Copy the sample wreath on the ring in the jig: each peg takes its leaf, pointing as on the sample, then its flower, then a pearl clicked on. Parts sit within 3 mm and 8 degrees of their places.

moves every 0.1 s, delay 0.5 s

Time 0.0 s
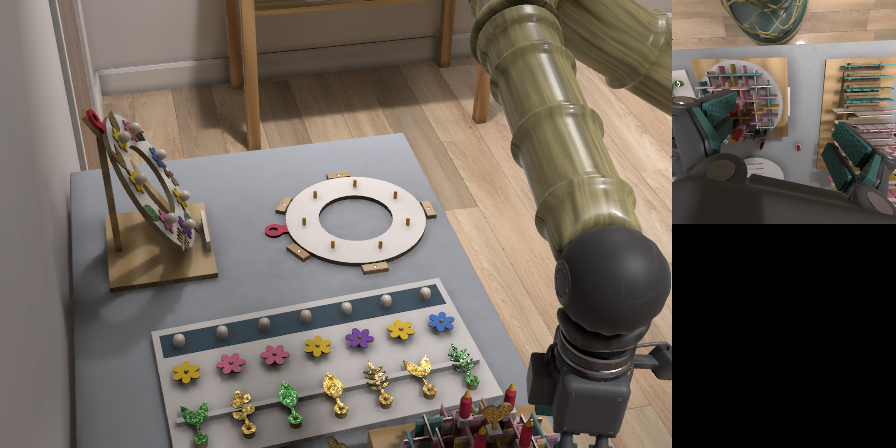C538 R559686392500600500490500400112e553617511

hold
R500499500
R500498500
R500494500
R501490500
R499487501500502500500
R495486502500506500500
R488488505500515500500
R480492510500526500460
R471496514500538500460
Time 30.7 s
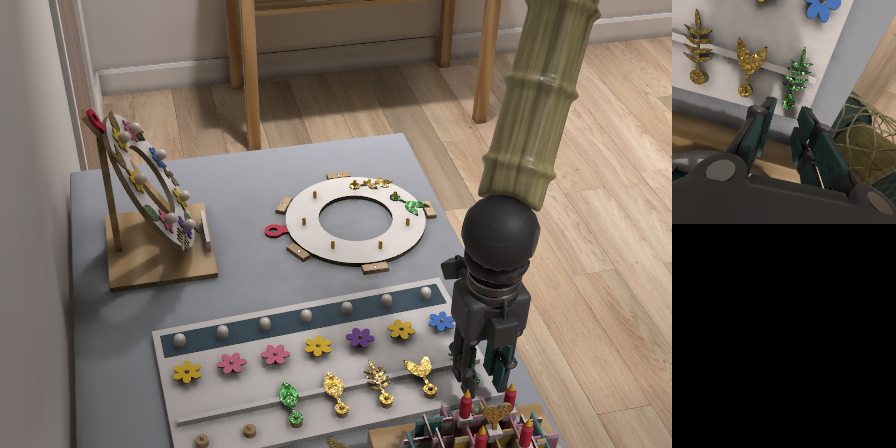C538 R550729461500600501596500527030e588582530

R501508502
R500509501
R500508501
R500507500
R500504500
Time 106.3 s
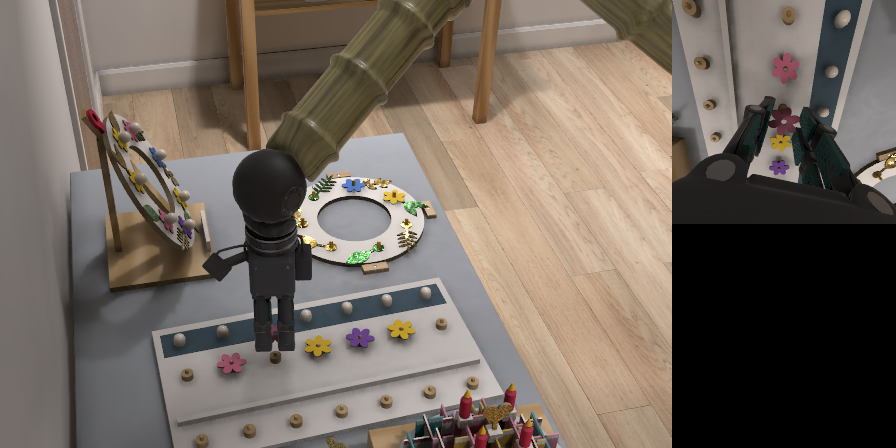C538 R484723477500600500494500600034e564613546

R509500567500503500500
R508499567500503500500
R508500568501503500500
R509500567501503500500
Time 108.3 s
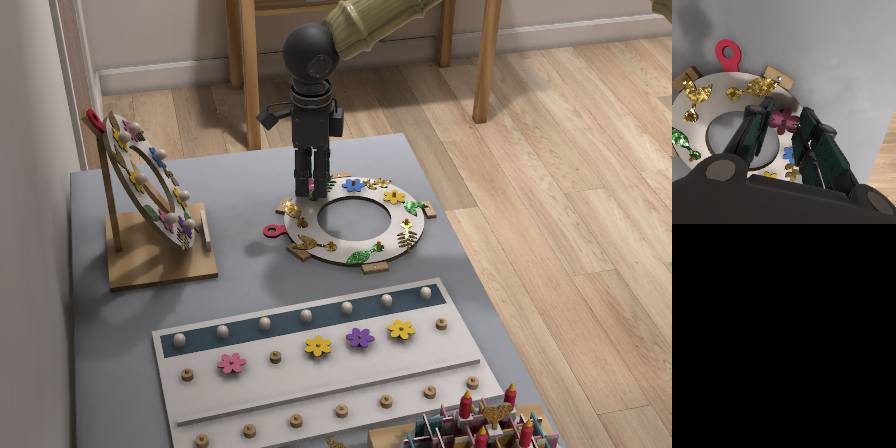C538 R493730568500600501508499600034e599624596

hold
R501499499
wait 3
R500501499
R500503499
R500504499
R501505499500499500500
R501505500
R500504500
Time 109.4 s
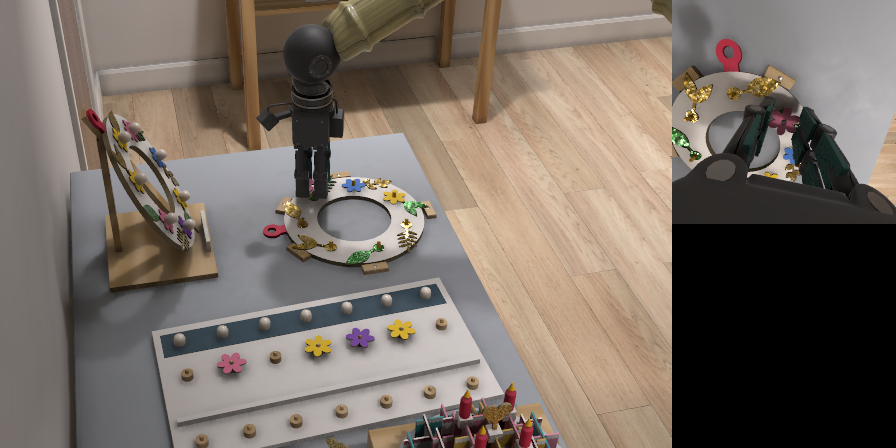C538 R493731568500600501507499600034e599624597

R500503499
R500503499
hold
hold
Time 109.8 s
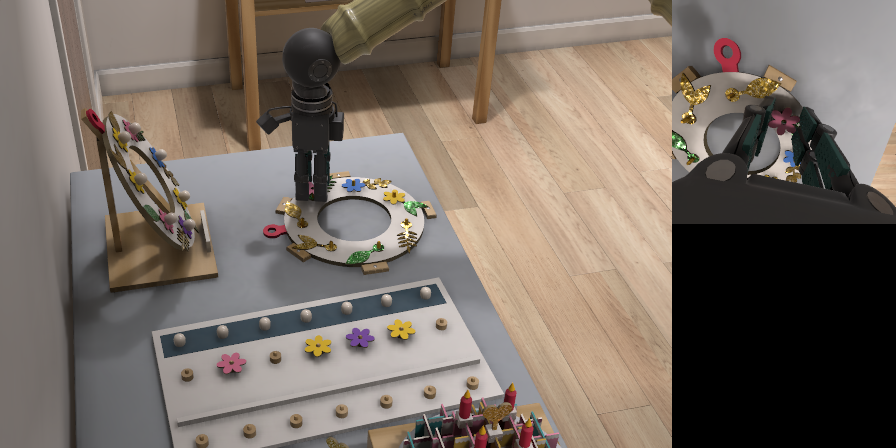C538 R493732567500600501507499600034e598625597

hold
hold
R500499499500500500510
R500500499500500500509
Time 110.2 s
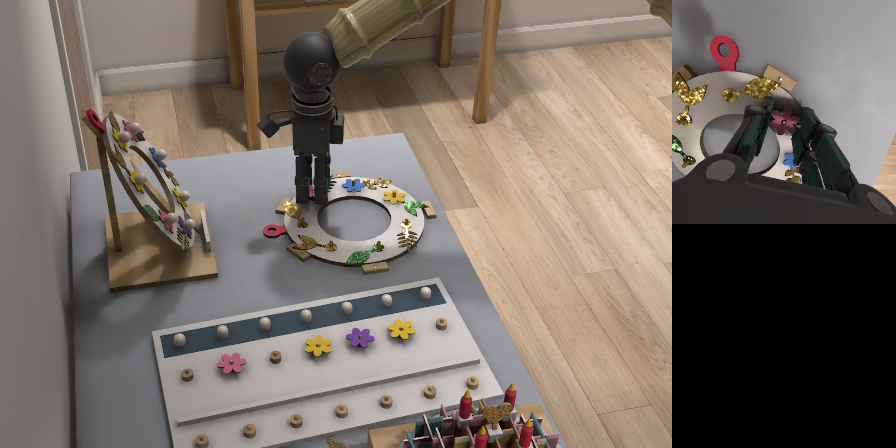C538 R493734568500600501507499600034e598625597

hold
hold
hold
hold
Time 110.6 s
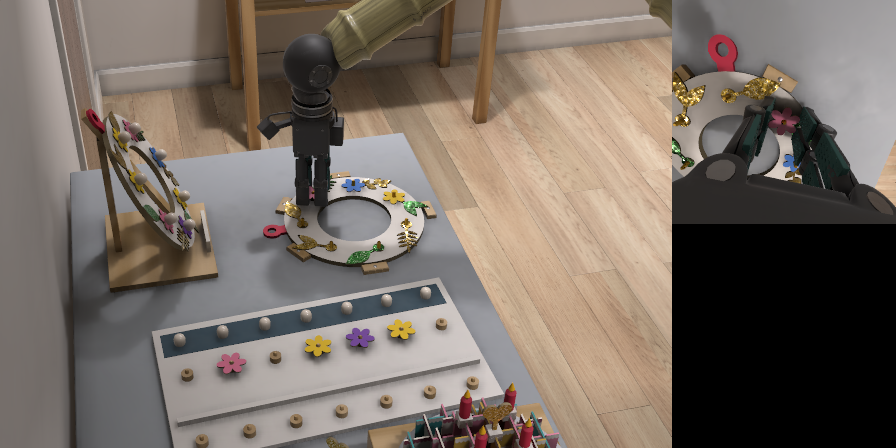C538 R493734568500600500507500600034e598626597

R500496500
R500491500500500500504
R501482499
R501474498
R500469493500499500500
R500469485500498500500
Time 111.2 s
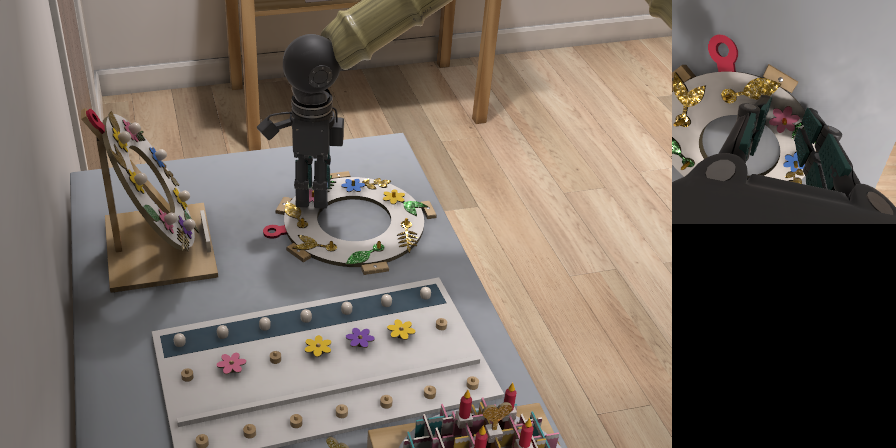C538 R493735567500600500507500600044e597626597

R500478469500495500500
R501488453500491500500
R502496439500489499500
R502499431500488499500
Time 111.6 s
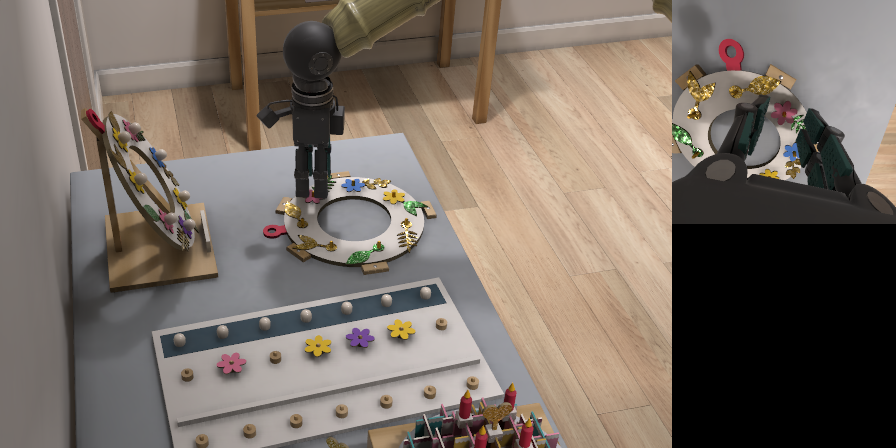C538 R494728567500600500507500600048e600623597

R502500429500487500500
R502500428500486500500
R503500427499486500500
R502500428499487500500e474491466
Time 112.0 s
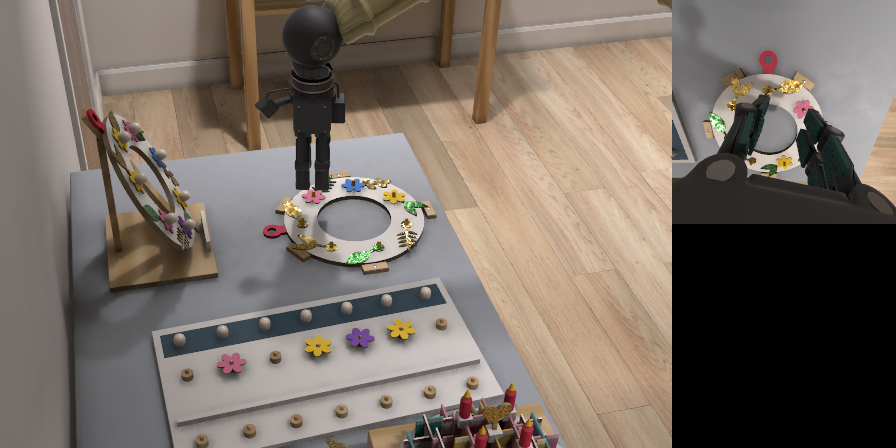C538 R494718555499600500499500600048e599618593

R502501429499487500500e474492464
R502503431499488500500
R502508440499489500500
R502512453499491500500
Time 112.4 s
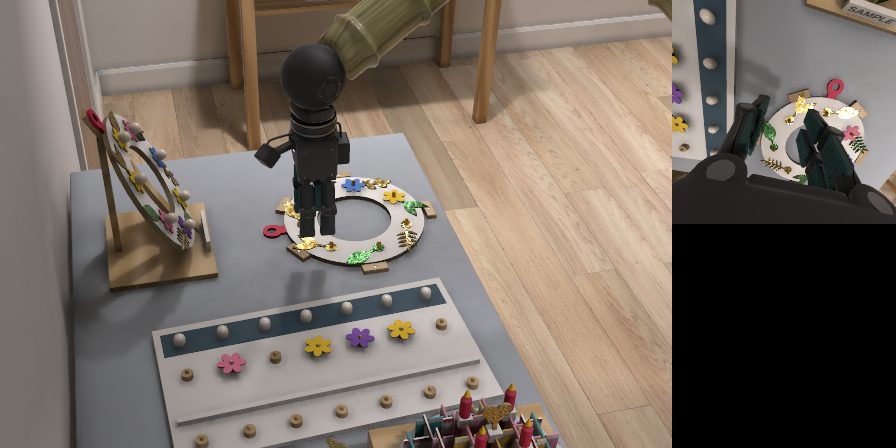C538 R495718525500600501480499598048e589613581

R501516470499495500500
R501518485499497500500
R500517495
R500514499
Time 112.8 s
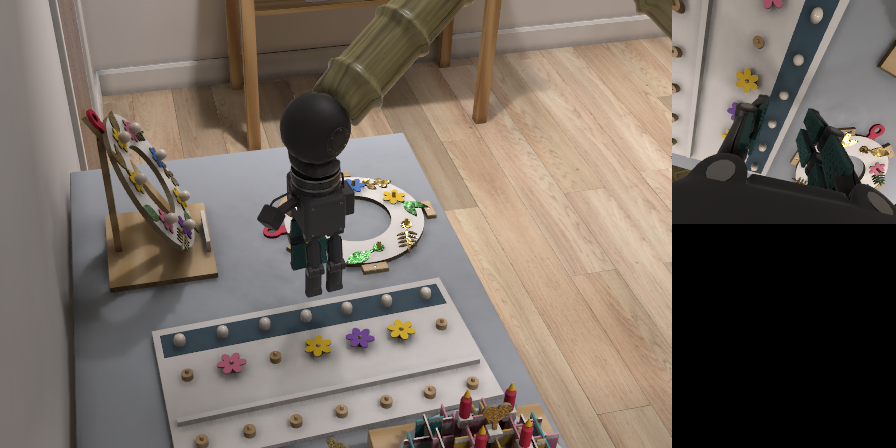C538 R497719495500600501461499592048e578610565

R500508500
R500503500
R500501500
hold
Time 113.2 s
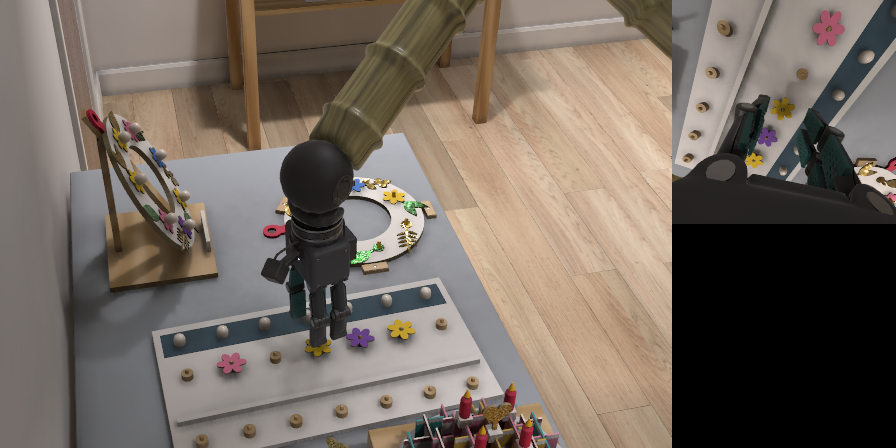C538 R498725480500600501453499588048e571612557

R500500500
hold
hold
hold
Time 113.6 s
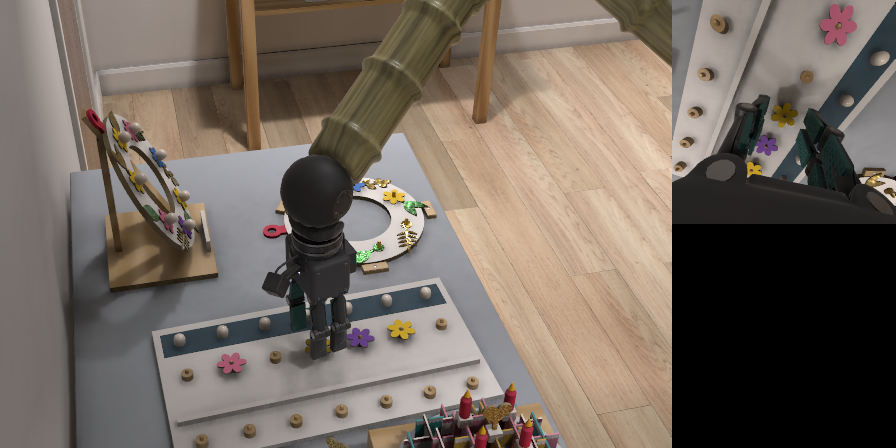C538 R498729480500600500452500588048e569614556

R500500500
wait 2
R501504500
R501507500
R501509500
R500508500
R500506500
R500503500
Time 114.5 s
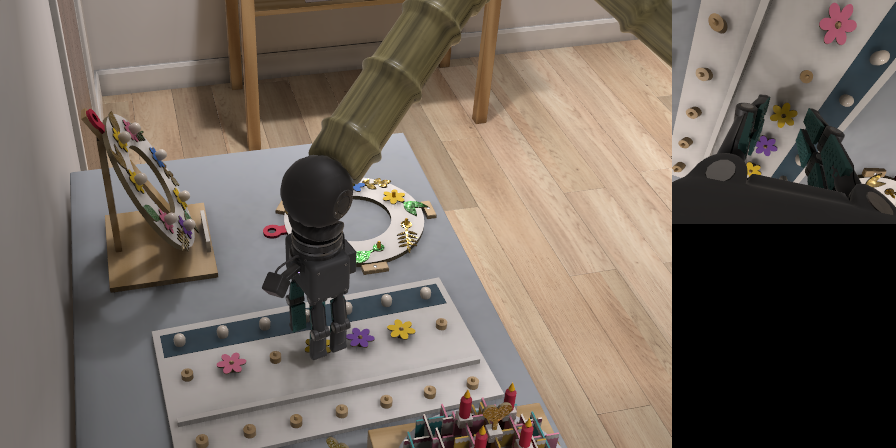C538 R498730480500600500452500588048e569614557

R500502500
R500501500500500500484
hold
hold
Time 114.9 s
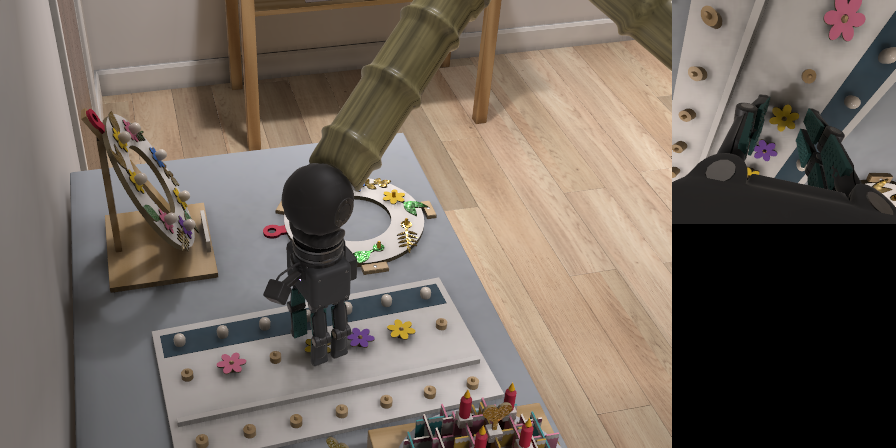C538 R498733480500600500452500588048e568616556

hold
hold
R500499500500500500495
hold
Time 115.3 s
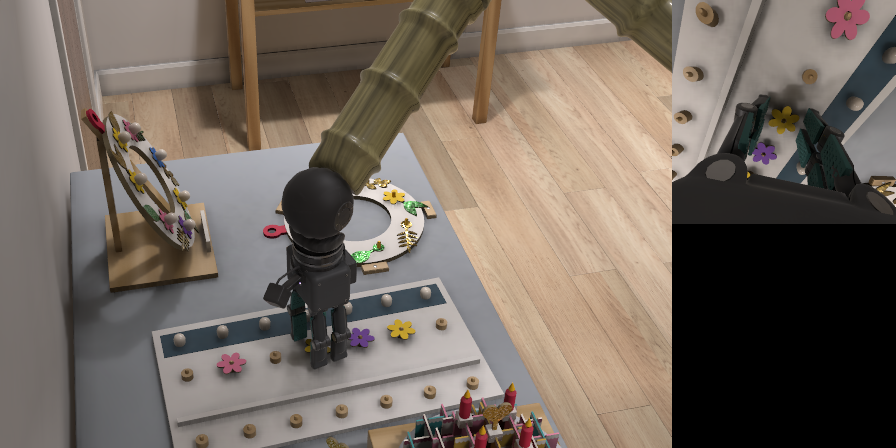C538 R498734481500600500453500588043e567616556

hold
R500500499
hold
hold
R501497500
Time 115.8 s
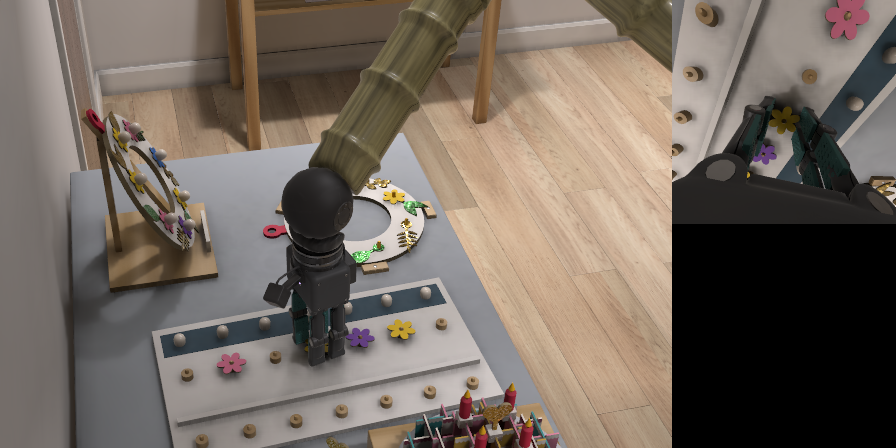C538 R498734481500600500453500588035e568616556

R501493500
R500484500
R500475500
R499470505500499500500
R498471513
R497480529500497500500
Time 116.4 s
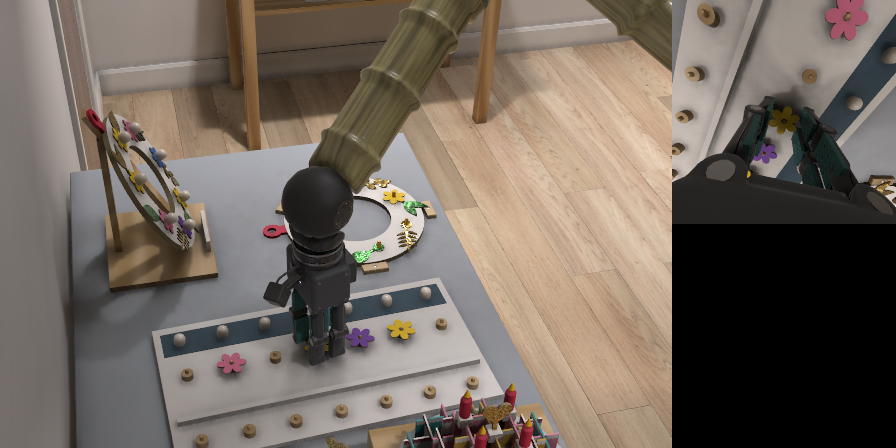C538 R498733481500600500453500588035e568616557

R496489544500494500500
R494495558500493500500e521507534
R493499566501492500500
R493500569501491500500
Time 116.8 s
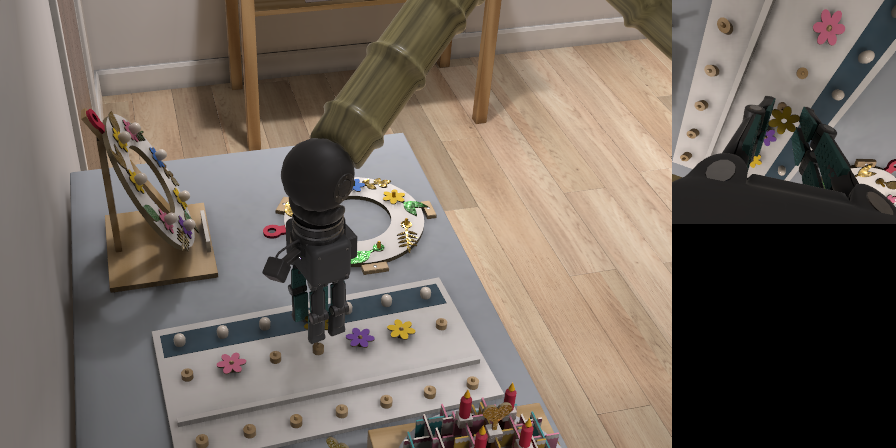C538 R498723482500600500452500588035e571612558

R493500570501491499500
R493501570501492500500
R493504567501492500500
R495509556501493500500
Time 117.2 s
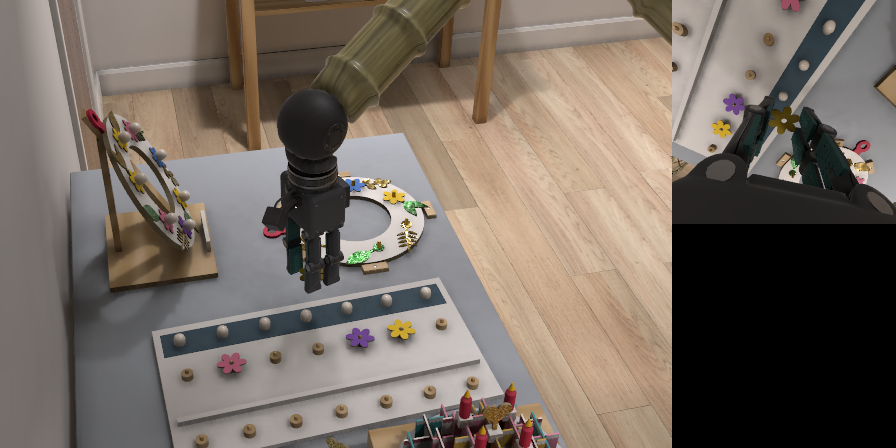C538 R495718503500600500444500583035e579613570

R496514544501495500500
R497518527501497500500
R498520512501498500500
R499519504
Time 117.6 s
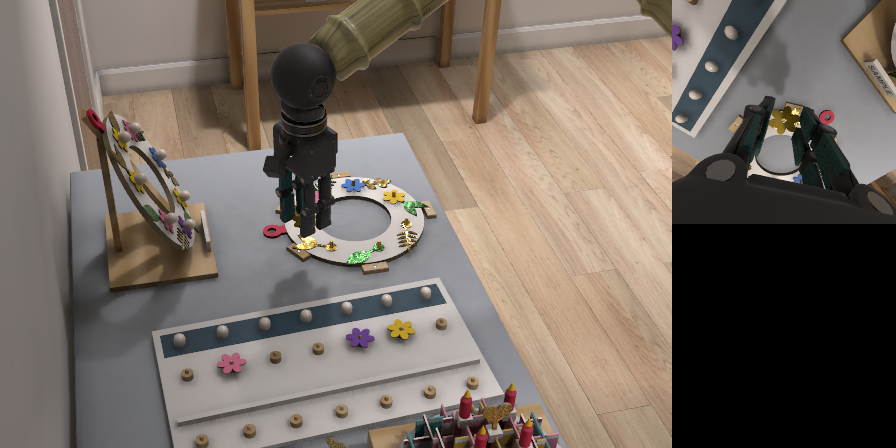C538 R492718533500600500434500575035e589620587

R500515500
R501509499
R500505499
hold
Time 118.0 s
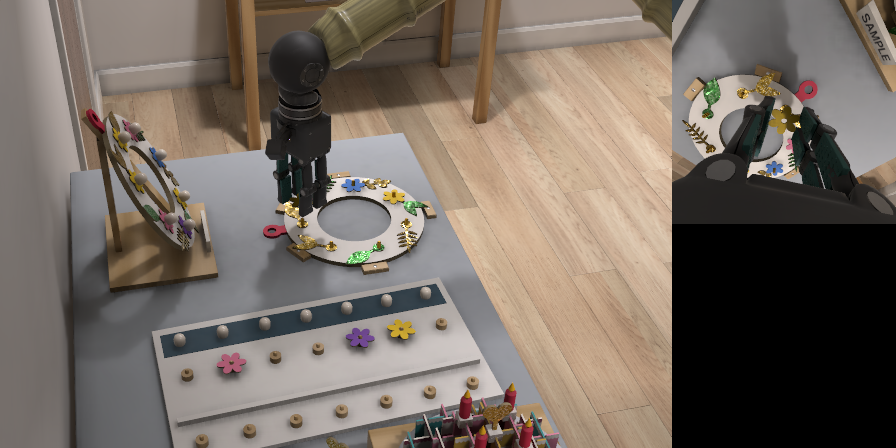C538 R490725549500600500429500570035e593627594

hold
hold
R501501499
R501503499
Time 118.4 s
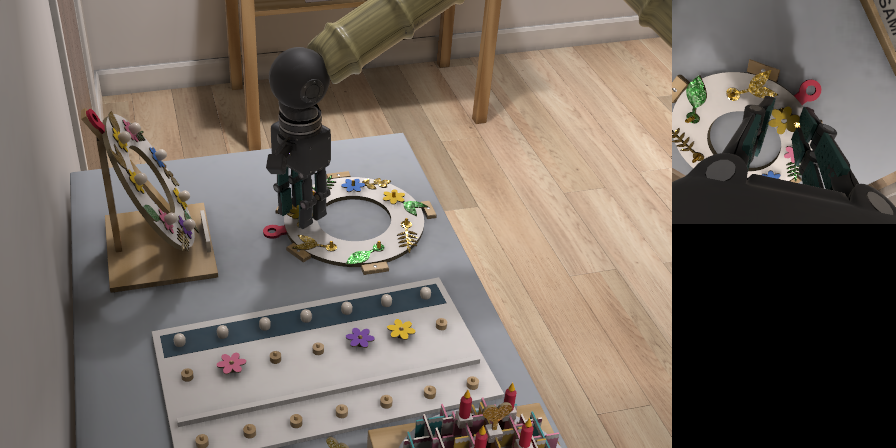C538 R490731550500600501429500570035e592630595

R501505500500499500500
R500505500
R500505500
R500504499
R500504499
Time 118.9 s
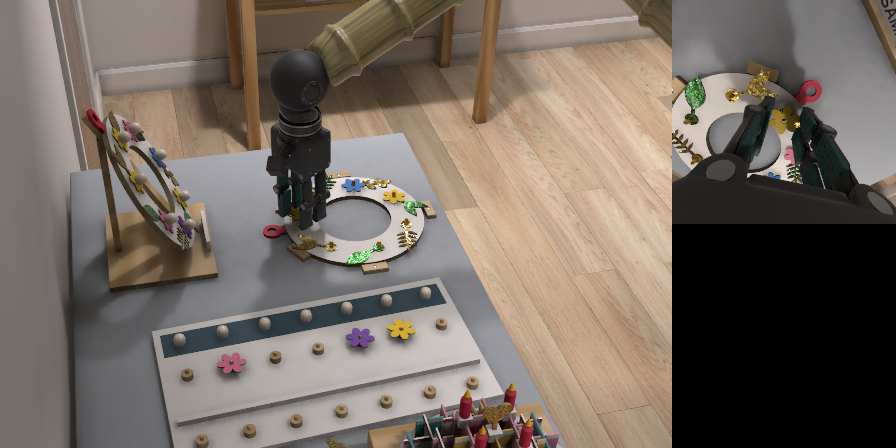C538 R490732550500600501429499570035e591630595

R500503499
R500502499
hold
hold
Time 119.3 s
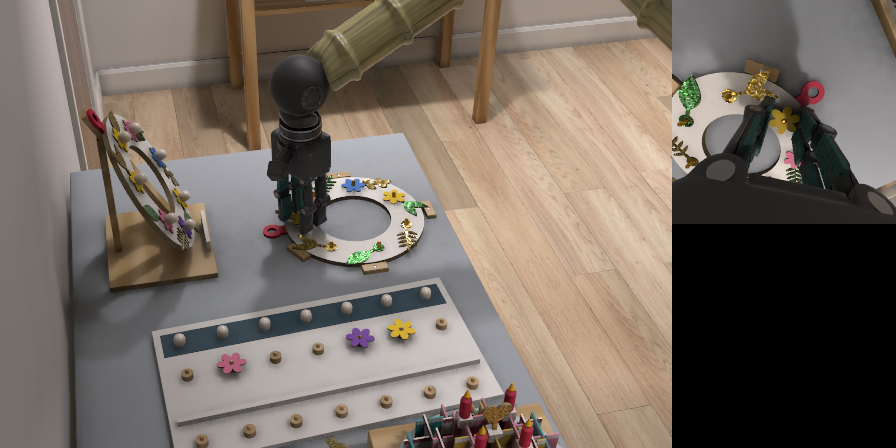C538 R490734550500600501428500569035e591631595

hold
R500500500500500500510
R500499500500500500509
hold
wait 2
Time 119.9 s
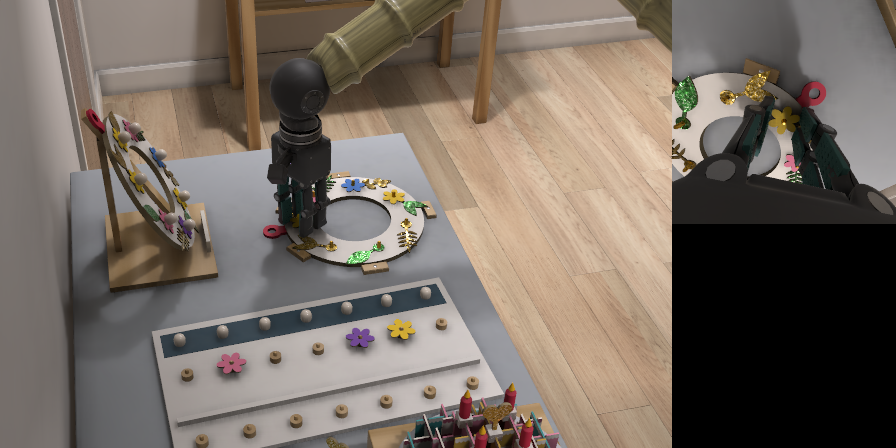C538 R490735550500600501428500569035e591632595

R500500499
hold
hold
hold
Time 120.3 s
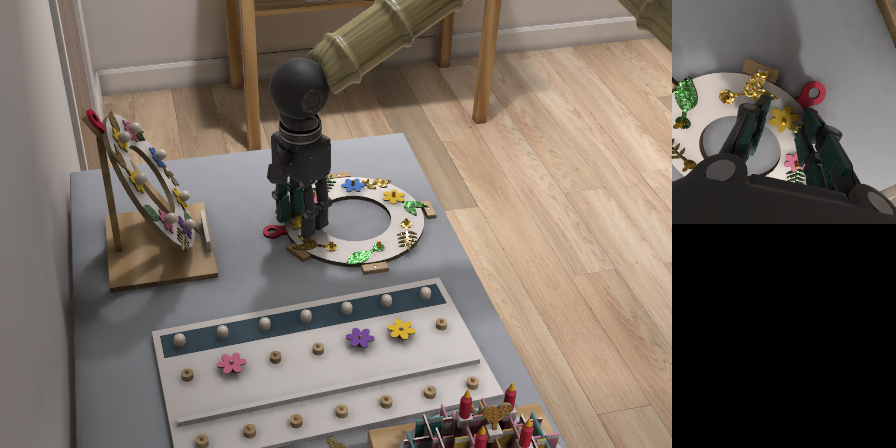C538 R490735550500600500428500569044e591632595

R500496499
R500492499500500500503
R500482500
R501473499
R503468494500498500500
R507470487500494500500
R515478474500487500500
R523488460500480500500
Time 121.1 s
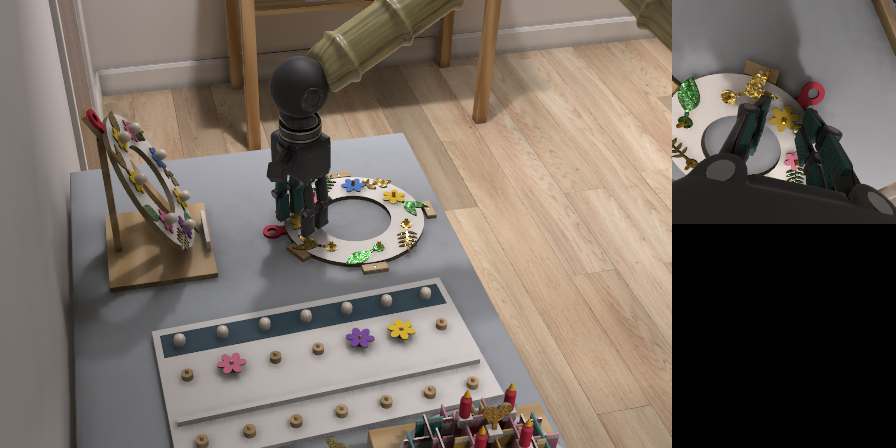C538 R490733550500600500428500569044e591631595

R529495448500474499500
R533498440500470499500
R535499438500469499500
R536500438500469499500
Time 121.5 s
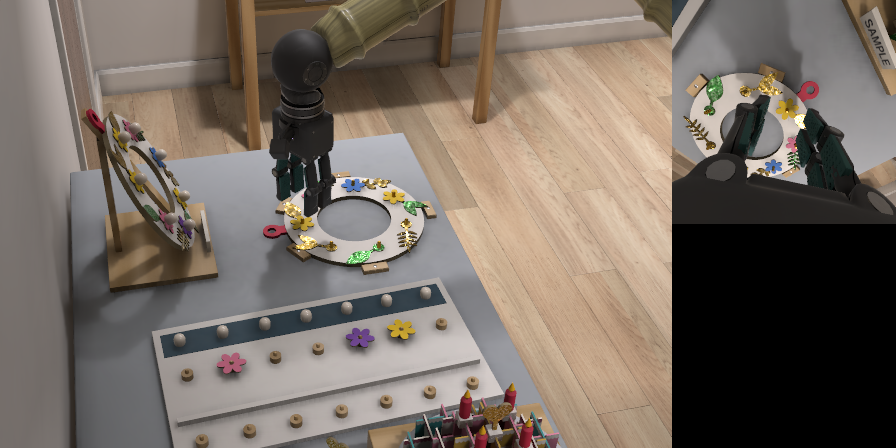C538 R491721547500600500425499567047e595627595

R536501439499469499500
R534503440499470499500
R529507449499474500500
R524512459499480500500
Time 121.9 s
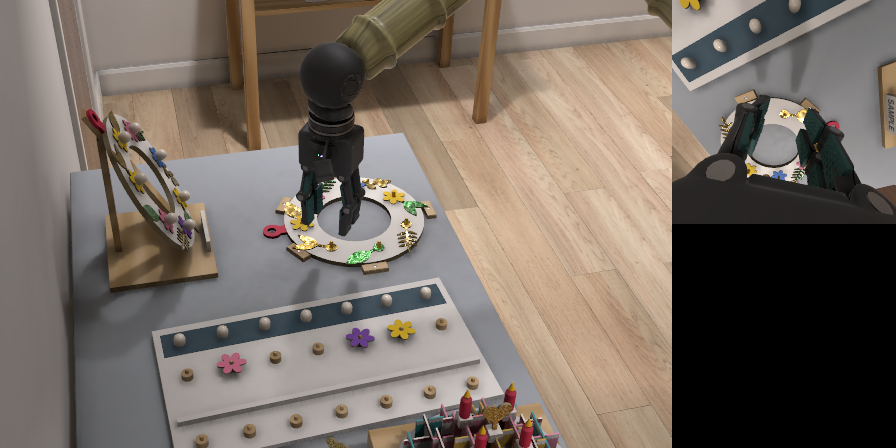C538 R503718527500600501406499535047e595623593

R515517474499487499500
R508518487499493499500
R502516495
R501513498
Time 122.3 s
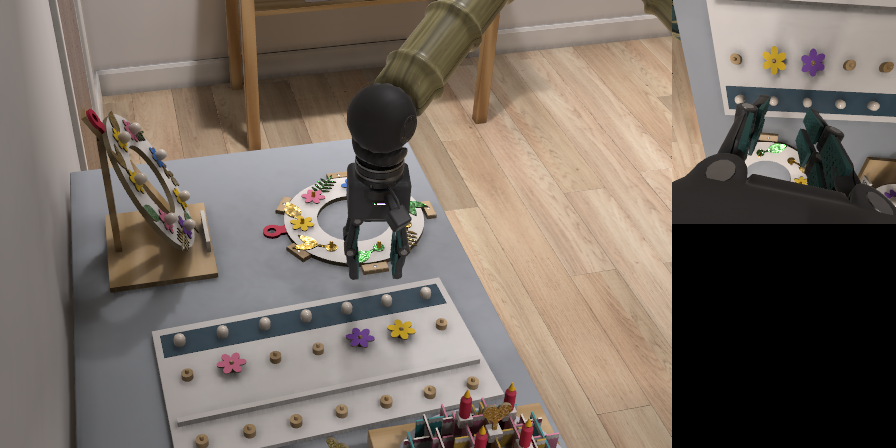C538 R519719501500600501400500490047e591620587

R500508499
R500504500
hold
R500501500
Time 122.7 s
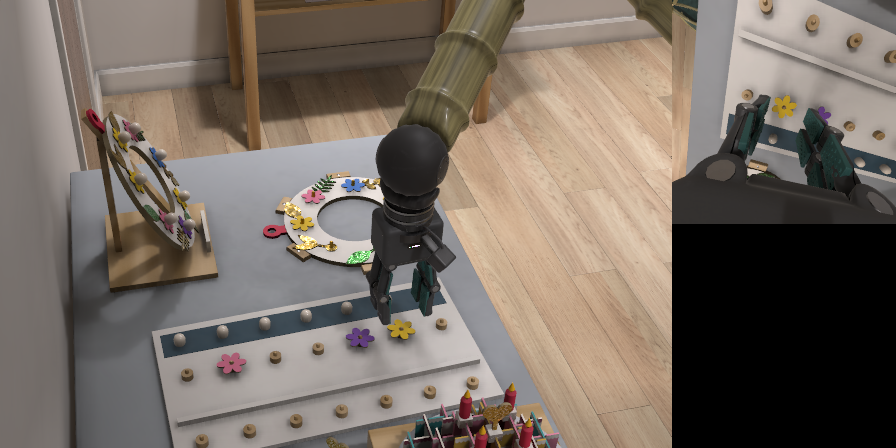C538 R526725489500600501405500469047e585621582

hold
hold
hold
R501504500500501500497
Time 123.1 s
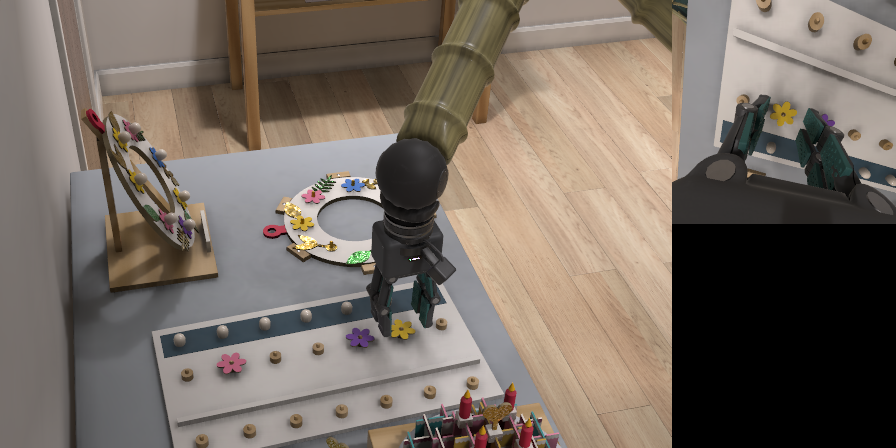C538 R526729489500600500405500469047e583622582

R501508500500503500500
R501509500
R501508499500502500500
R501506499
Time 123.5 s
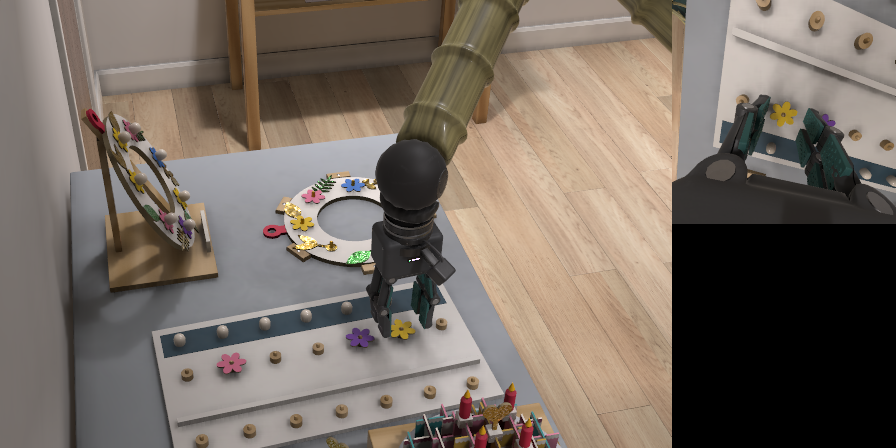C538 R526729489500600500405500469047e583622582

R500504500
R499502500
R500501500
hold
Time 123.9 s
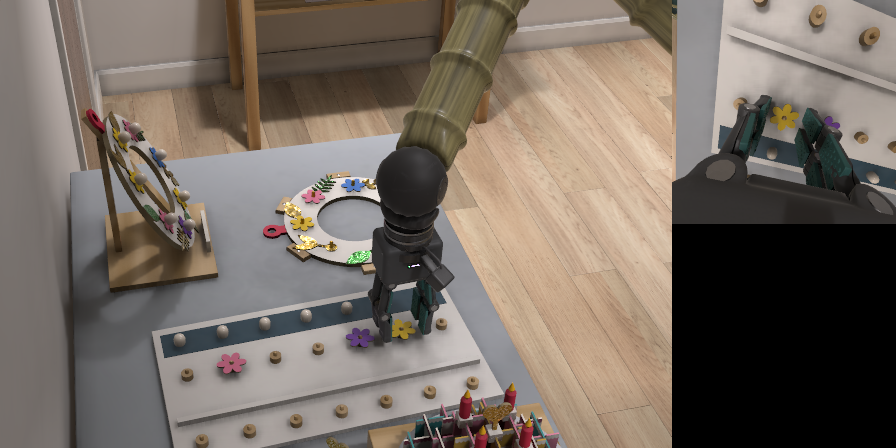C538 R527732489500600500404500472044e582623582

R500500500500500500488
hold
hold
hold
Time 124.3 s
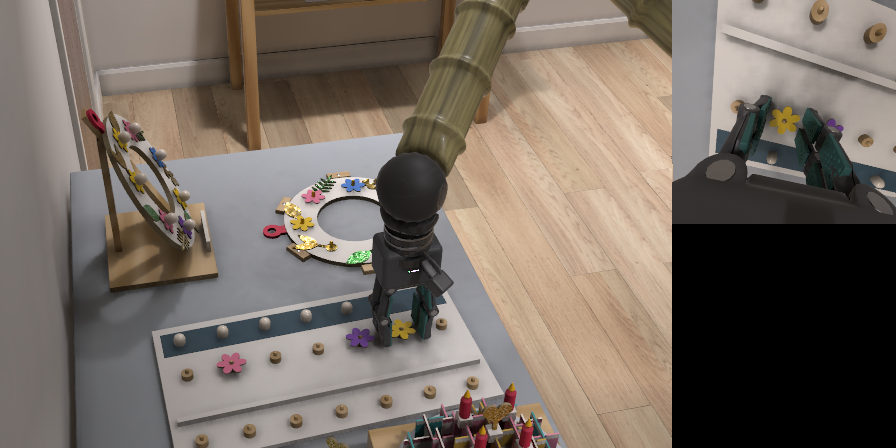C538 R527734489500600500404500472044e581624582

hold
R500499499500500500495
hold
hold
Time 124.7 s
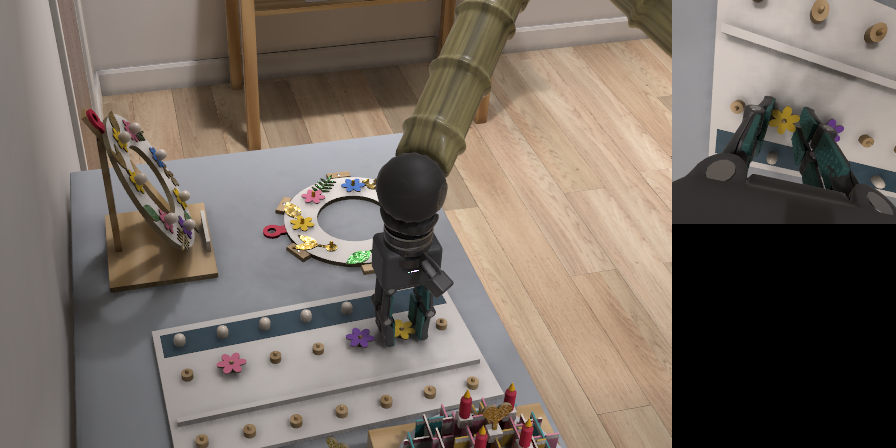C538 R527734489500600500404500472035e581624582

R500500500
hold
R500497500
R500493500
R501484499
R500476500
R498471504
R494472511500499500500
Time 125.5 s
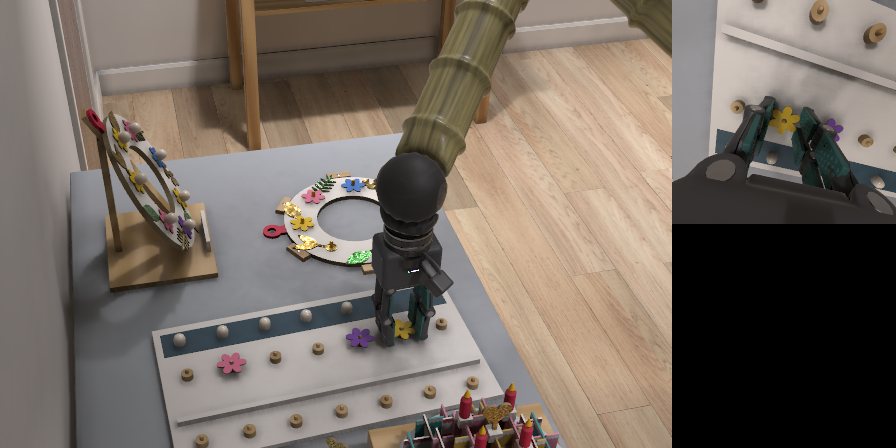C538 R527734489500600500404500472035e581624582

R487479524
R479488538501498500500
R473495550501497500500
R470499558501497500500
